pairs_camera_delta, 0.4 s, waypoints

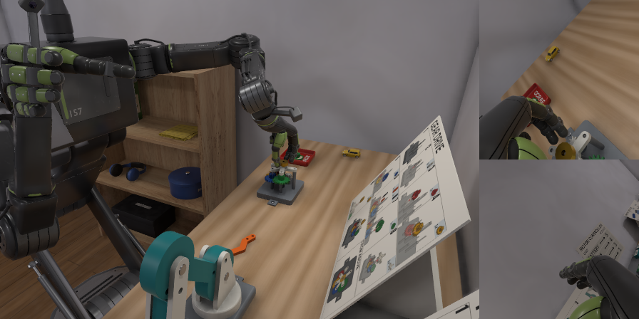R -159 -98 359, 96 13 -25, -27 19 -94, 96, tips 15 -12 123, 21 106 124, 4 106 125, -13 107 122, -28 104 102. L 121 2 906, 1 91 42, -68 32 -66, 36, tips 14 -21 124, 24 -72 125, 6 -72 125, -10 -40 66, -22 -39 60. Base. Camera 491, -1 -90 -43

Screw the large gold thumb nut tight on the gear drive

R: position x=+0 y=+1 z=+0 rotation rx=+0.0 ry=+0.0 rz=-0.1 | L: position x=+1 y=+1 z=-1 rotation rx=+0.0 ry=-34.1 rz=-15.9 grip=+1 thumb thumb_x=+0 thumb_y=+0 thumb_z=+0 index index_x=+0 index_y=+0 index_z=+0 middle middle_x=+0 middle_y=+0 middle_z=+0 ring ring_x=+0 ring_y=+0 ring_z=+0 little little_x=+0 little_y=+0 little_z=-1 | base forward=+0 left=+0 turn_left=+0.0
